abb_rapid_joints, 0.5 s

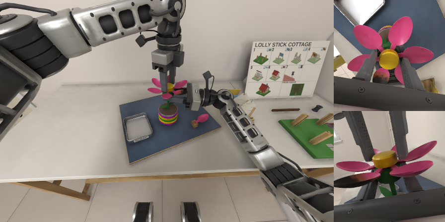R joints 29 22 -25 95 -70 57 -65, 475 -4 161, 13 99 3, 99 -13 0, 44. L joints 101 8 -84 73 -82 100 -54, 476 -7 203, 0 0 -100, 87 -49 0, 47. Torso joints 346. Base. Head 0 45. Camera 121 0 421, 70 0 -71, 0 -100 0
T_ROB_R: MoveAbsJ [28.6,22.0,-25.0,95.5,-69.9,57.1,-65.2], vmax, fine, tool0;
T_ROB_R: g_MoveTo 44.1;
T_ROB_L: MoveAbsJ [101.1,8.0,-84.5,72.7,-81.6,99.8,-53.7], vmax, fine, tool0;
T_ROB_L: g_MoveTo 47.1;
Set_torso [345.7];
Set_base [0.0,0.0,0.0];
Set_head [-0.2,45.2];

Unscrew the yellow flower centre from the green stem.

T_ROB_R: MoveAbsJ [28.5,22.0,-24.9,95.5,-69.8,57.1,-65.3], vmax, fine, tool0;
T_ROB_R: g_MoveTo 34.1;
T_ROB_L: MoveAbsJ [99.5,7.9,-82.0,72.6,-83.6,101.4,-117.1], vmax, fine, tool0;
Set_base [-0.2,0.0,0.0];
